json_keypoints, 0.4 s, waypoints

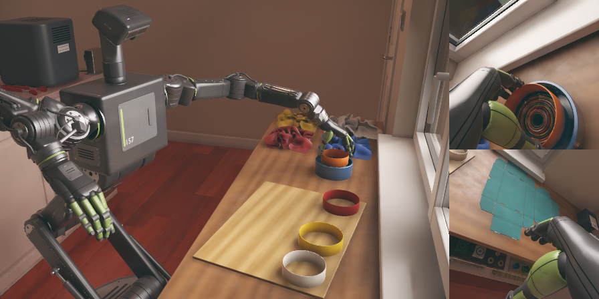R 300 -411 236, 0 0 -100, 100 0 0, 96, tips 15 -12 123, 21 106 124, 4 106 125, -13 107 122, -28 104 102. L 544 567 81, 3 -1 -100, -87 -49 -3, 96, tips 16 9 124, 21 -103 125, 4 -102 125, -13 -97 121, -28 -97 106. Base. Camera 949 -957 728, -46 80 -38, 87 50 -1
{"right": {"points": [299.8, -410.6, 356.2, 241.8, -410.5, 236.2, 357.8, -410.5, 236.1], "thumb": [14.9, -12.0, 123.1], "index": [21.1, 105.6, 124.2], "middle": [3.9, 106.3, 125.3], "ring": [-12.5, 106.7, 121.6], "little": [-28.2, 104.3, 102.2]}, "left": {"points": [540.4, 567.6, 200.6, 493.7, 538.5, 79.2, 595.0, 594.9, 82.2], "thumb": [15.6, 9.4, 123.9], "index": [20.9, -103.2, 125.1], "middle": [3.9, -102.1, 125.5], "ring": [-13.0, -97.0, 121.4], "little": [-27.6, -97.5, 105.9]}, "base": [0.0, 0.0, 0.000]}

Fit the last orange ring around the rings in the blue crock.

{"right": {"points": [300.0, -411.0, 356.0, 241.9, -410.8, 236.0, 357.9, -410.8, 235.9]}, "left": {"points": [540.0, 567.7, 186.2, 499.7, 541.9, 64.9, 588.9, 591.5, 67.7], "thumb": [15.4, 4.2, 125.6], "index": [20.9, -100.6, 126.2], "middle": [4.8, -100.7, 125.7], "ring": [-12.9, -96.1, 121.5], "little": [-27.8, -98.4, 106.0]}, "base": [0.6, -0.8, -0.001]}
